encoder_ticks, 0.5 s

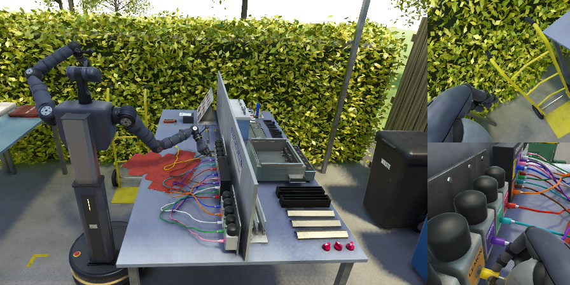R joints 22 24 52 71 -53 -96 128, 251 -752 72, -1 -58 -81, -100 3 0, 0, tips 16 36 124, 16 56 125, 7 45 63, -10 43 55, -22 42 50. L joints 129 33 -82 85 91 -99 52, 531 145 588, 0 0 -100, -100 0 0, 96, tips 15 12 123, 21 -106 124, 4 -106 125, -13 -107 122, -28 -104 102. Torso joints 760. Base. Camera -1543 -630 1081, 89 -7 -45, -6 -100 4
2294,2323,2644,2858,1443,954,3507,0,16,36,124,16,56,125,7,45,63,-10,43,55,-22,42,50,3511,2421,1116,3013,3079,921,2641,96,15,12,123,21,-106,124,4,-106,125,-13,-107,122,-28,-104,102,760,0,0,2048

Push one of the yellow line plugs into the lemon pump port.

2301,2317,2641,2847,1430,950,3533,0,16,36,124,16,56,125,7,45,63,-10,43,55,-21,42,51,3511,2420,1116,3011,3078,922,2641,96,15,12,123,21,-106,124,4,-106,125,-13,-107,122,-28,-104,102,760,0,0,2048
